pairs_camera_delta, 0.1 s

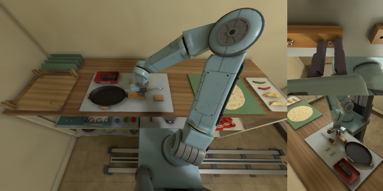R -5 -17 635, 0 56 83, 98 -17 12, 17. Camera 590, 0 -55 -83

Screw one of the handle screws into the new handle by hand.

position x=-2 y=+0 z=+1 rotation rx=+0.0 ry=-5.1 rz=-7.6
